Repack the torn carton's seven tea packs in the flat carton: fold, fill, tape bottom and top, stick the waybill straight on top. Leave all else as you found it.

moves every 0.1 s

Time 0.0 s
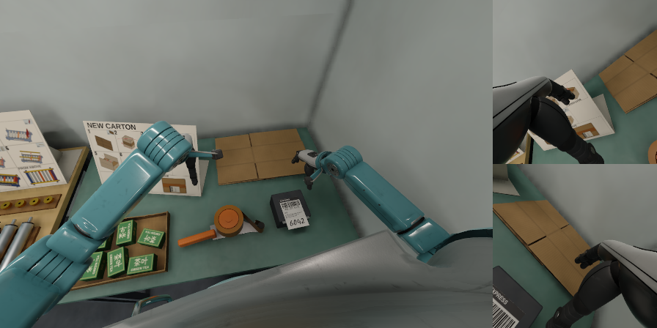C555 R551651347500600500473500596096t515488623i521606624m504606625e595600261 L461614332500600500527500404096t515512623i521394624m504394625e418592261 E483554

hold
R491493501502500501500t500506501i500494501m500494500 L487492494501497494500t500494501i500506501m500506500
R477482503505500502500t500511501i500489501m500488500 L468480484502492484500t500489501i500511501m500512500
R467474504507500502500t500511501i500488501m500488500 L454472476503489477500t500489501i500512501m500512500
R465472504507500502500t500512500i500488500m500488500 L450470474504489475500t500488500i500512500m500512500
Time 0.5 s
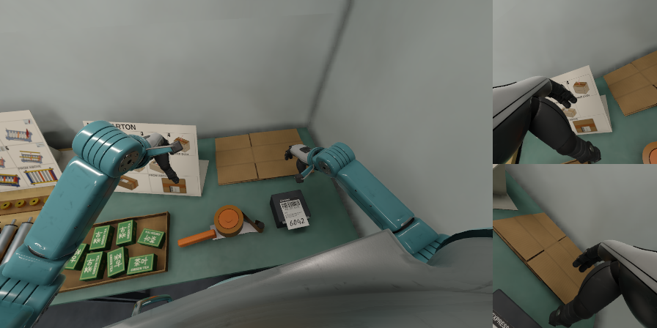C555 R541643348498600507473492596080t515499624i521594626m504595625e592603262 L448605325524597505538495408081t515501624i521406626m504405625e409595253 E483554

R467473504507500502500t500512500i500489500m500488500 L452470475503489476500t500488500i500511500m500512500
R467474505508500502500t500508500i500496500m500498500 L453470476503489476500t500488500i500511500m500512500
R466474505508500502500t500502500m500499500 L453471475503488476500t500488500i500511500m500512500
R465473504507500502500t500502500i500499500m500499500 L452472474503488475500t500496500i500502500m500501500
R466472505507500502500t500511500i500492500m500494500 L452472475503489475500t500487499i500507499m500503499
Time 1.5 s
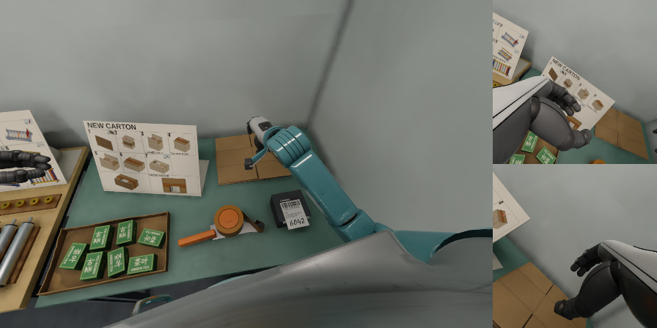C555 R507616354491594533475466590059t515511625i521584626m504585625e567609270 L404575302581546535554463424039t516478624i521426625m504424625e393596218 E483554

R498499501t500498500 L497498499500499498500
hold
hold
hold
B500501499
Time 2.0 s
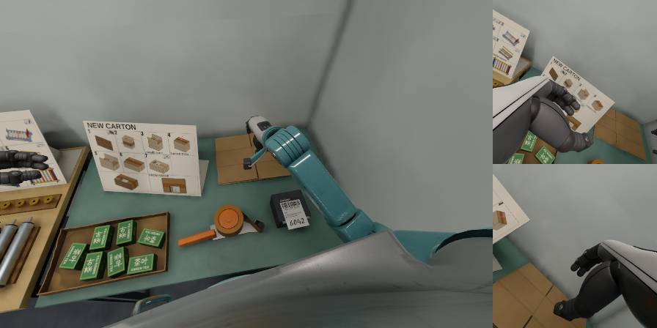C555 R507616355490594533474465590060t515510625i521584626m504585625e566609270 L403574301581546535554463425045t515483624i521423625m504423625e393596217 E483554

B499505493
B498512482
B496521469
B495529458
B495535448
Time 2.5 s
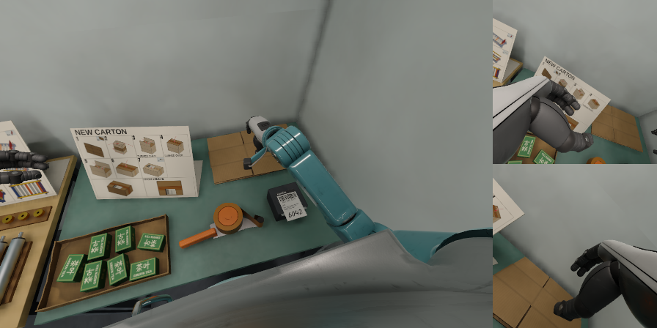C555 R507616355490594533474466590060t515510625i521584626m504585625e565609270 L403574301581546535554463425045t515483624i521423625m504423625e393596217 E483554

B495541440
B494545434
B494548429
B494550426
B494550426
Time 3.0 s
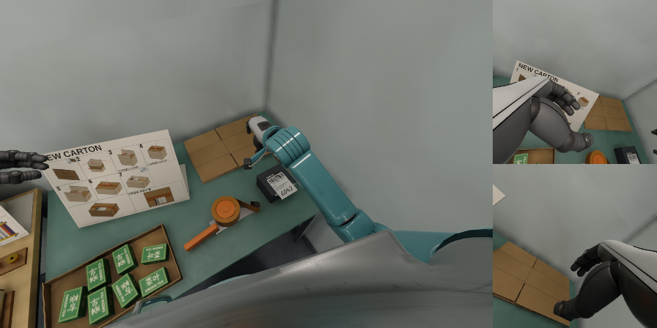C555 R507616355490594533474465590060t515510625i521584626m504585625e566609270 L403574302581546535554463425045t515483624i521423625m504423625e393596218 E483554

B494549428
B494547431
B494543436
B495538444
L501500501 B495531453
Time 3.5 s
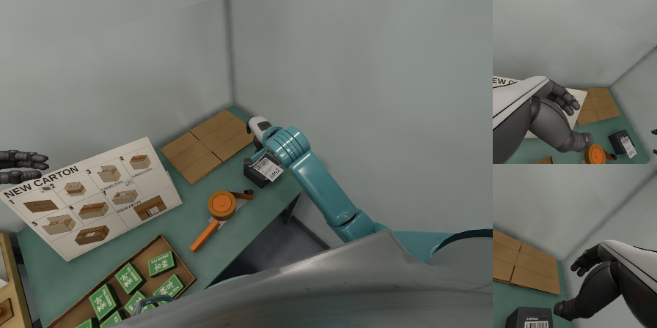C555 R507616355490594533474465590060t515510625i521584626m504585625e567609272 L403575302581546535554463425045t515483624i521423625m504423625e395596217 E483554

B496524463
B497517475
B499509487
hold
hold
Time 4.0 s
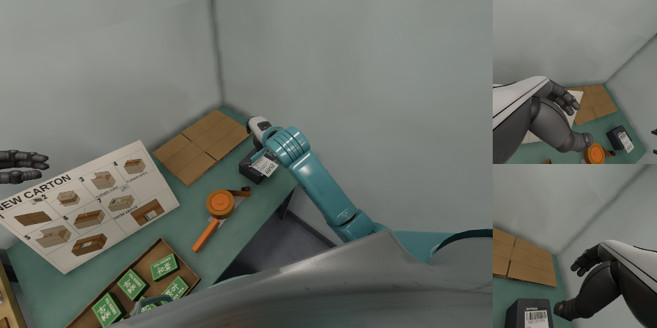C555 R507616354490594533474466590060t515510625i521584626m504585625e566609270 L403575302581546535554463425045t515483624i521423625m504423625e393596218 E483554

hold
hold
hold
R500500500
hold
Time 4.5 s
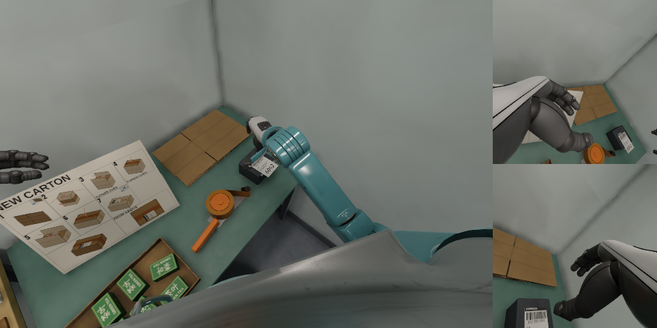C555 R507616354490594533474466590060t515510625i521584626m504585625e566609270 L403575302581546535554463425045t515483624i521423625m504423625e393596217 E483554

hold
hold
hold
R500503500e498504498 L500503500e498501497
R500509500e495510497 L500509500e495505494
R500515500e494517496 L500515500e494510493
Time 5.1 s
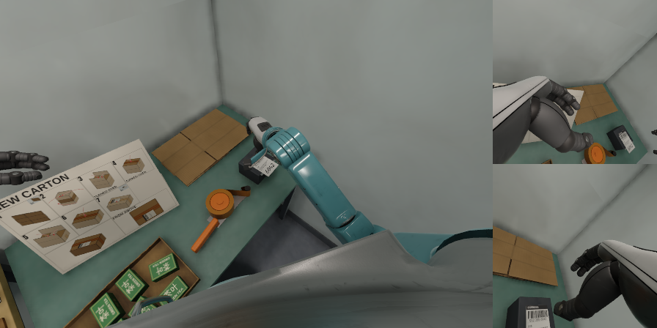C555 R507616354490594533474466590060t515510625i521584626m504585625e565608269 L403575301581546535554463425045t515483624i521423625m504423625e392595216 E483554

R500520500e494522496 L500520500e494515493
R500524500e494524495 L500525501e495518493
R500527501e495524495 L500527501e497520493
R500524501500500500500e496523497 L500524500e497519495
R500522500e497523498 L500521500e497518496
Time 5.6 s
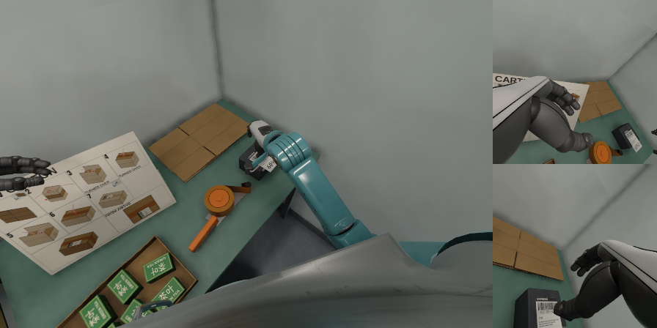C555 R507618352490594533474466590060t515510625i521584626m504585625e563609265 L404576299581546535554463425045t515483624i521423625m504423625e391593210 E483554

R500521499e497522499 L500521500e497518497
R500522500e497522498 L500522500e497519497
R500520500e497522499 L500520500e496518498
R500520500e497522500 L500520500e496518498
R500521500e497523499 L499521500e497519498
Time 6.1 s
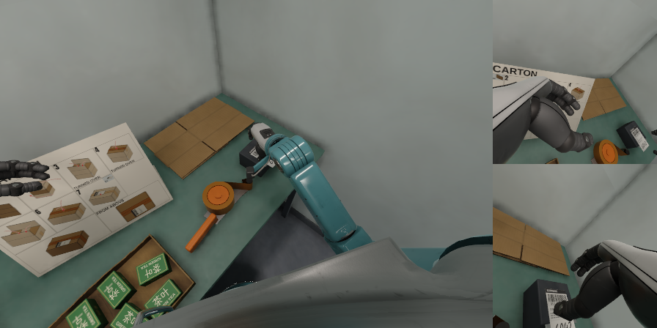C555 R508618349490594533474466590060t515510625i521584626m504585625e562610261 L405576297581546535554463425045t515483624i521423625m504423625e390592206 E483554

R500521500e496523499 L500521500e497519498
R500522500e496523499 L500522500e497519498
R500522500e497523499 L500522500e497519497
R500521500e497523499 L500521500e497518498
R500520500e496522499 L500520500e496518498
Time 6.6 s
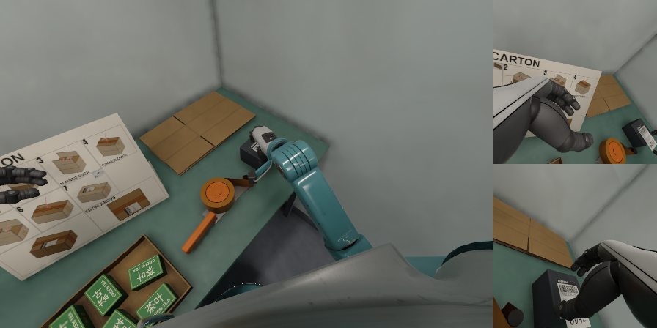C555 R509618346490594533474466590060t515510625i521584626m504585625e562611257 L406576293581546535554463425045t515483624i521423625m504423625e389590201 E483554

R500520500e495523498 L500521500e496517497
R500518500e495523499 L500518499e495516497
R500513500e494521501 L500513499e494513499
R500506500e494513500 L500507500e495506498
Le497500498
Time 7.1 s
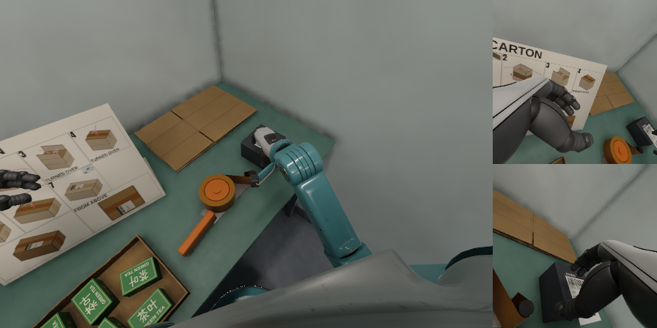C555 R510615343490594533474466590060t515510625i521584626m504585625e560612253 L407574290581546535554463425045t515483624i521423625m504423625e387588196 E483554

L500500499
hold
hold
hold
E506498
E528492
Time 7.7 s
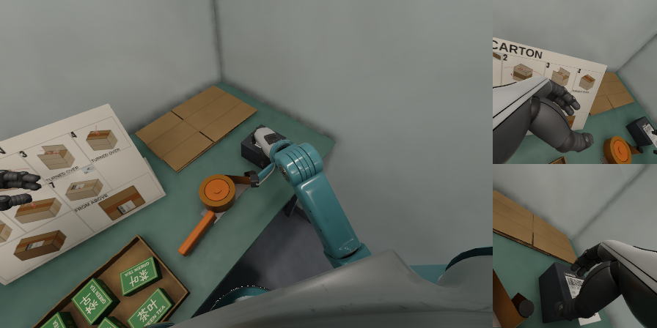C555 R511615343491594533475466591060t515510625i521584626m504585625e559612253 L407574290581546535554463424045t515483624i521423625m504423625e387588197 E483554

E560483
E592474
E616467
E626464
E620466
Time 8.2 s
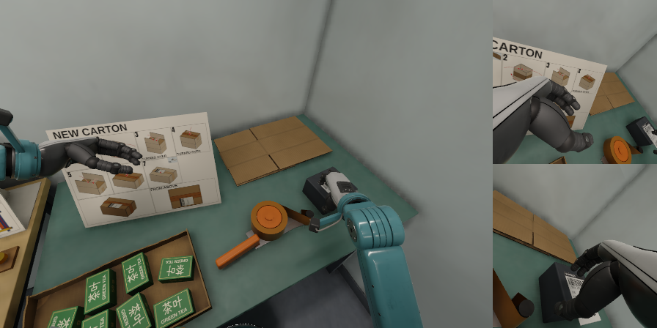C547 R562618322507594533520466592060t515510625i521584626m504585625e563615220 L446577324588546493512463408045t515483624i521423625m504423625e385591251 E511546

E598472
E564482
hold
hold
hold
